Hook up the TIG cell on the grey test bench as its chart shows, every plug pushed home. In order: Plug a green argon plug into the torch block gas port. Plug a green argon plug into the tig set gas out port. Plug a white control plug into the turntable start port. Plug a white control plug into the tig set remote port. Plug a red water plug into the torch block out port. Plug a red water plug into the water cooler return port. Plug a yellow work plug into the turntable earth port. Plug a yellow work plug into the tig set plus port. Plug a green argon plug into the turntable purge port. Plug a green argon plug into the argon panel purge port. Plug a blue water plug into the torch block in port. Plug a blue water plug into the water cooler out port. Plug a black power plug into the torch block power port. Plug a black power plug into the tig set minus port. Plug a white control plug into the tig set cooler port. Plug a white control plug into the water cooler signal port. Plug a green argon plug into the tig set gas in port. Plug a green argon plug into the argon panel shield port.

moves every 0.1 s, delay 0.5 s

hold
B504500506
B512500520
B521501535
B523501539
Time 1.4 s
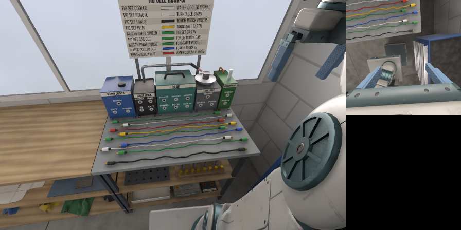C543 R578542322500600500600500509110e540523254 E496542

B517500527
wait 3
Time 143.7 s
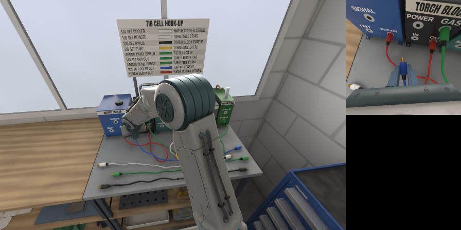C538 R453642389483587547594501533017e508540307 E489537

Re498503504
R500500499500499500500
R499500499
hold
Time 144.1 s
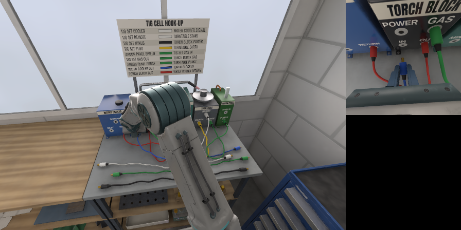C538 R454651399493587549599499515017e500548313 E489537

hold
hold
R501500500
R501499501
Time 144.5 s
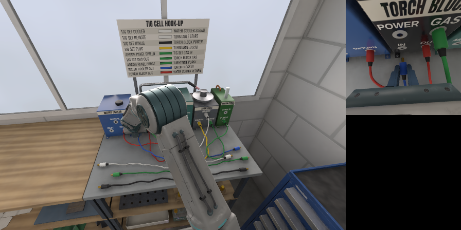C538 R454652400493587549599500516017e499549314 E489537

R501498503
R500497505501500500500
R500498506
R499498505
R499498506
R499499506
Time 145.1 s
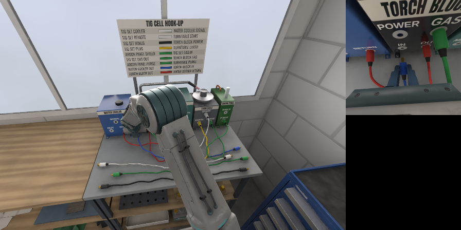C538 R454652400493587549599500516017e500549315 E489537

R499500505
R499502505
R499502505
R499503505
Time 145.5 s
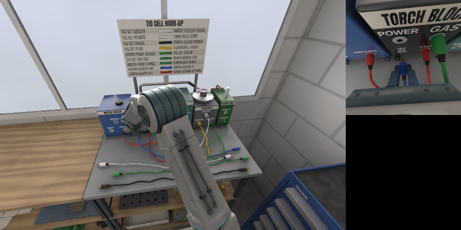C538 R454651403493586550599499516017e500550316 E489537

R499502505
R499501505
R500500505
R500500508501500501500
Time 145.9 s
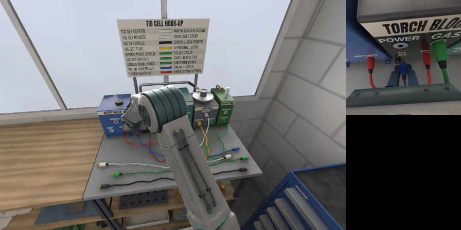C538 R453651405493586550599499516017e499551318 E489537

R499499510
R499499512
R498499514
R500501502500500500500 B500500500
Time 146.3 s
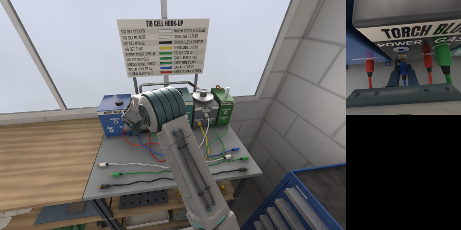C538 R453652407493587549599499515017e499552319 E489537

R500500502502500501500
hold
hold
hold
